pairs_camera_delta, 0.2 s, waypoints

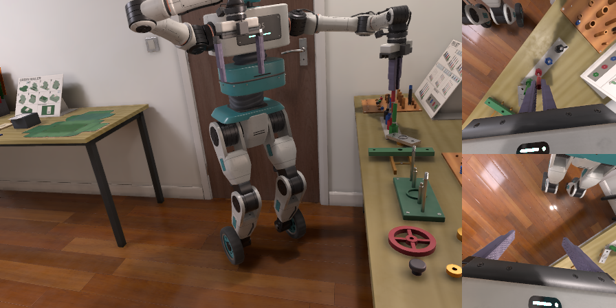R 39 -261 1094, 13 91 39, 90 -27 34, 128. L 633 -261 1300, 13 91 39, 84 -31 45, 13. Base. Camera 1264, -13 -91 -39

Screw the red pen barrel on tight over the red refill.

R: position x=+0 y=+0 z=+0 | L: position x=+2 y=+18 z=+6 rotation rx=-0.1 ry=+0.0 rz=+0.0 grip=-13 | base forward=+0 left=+0 turn_left=+0.0
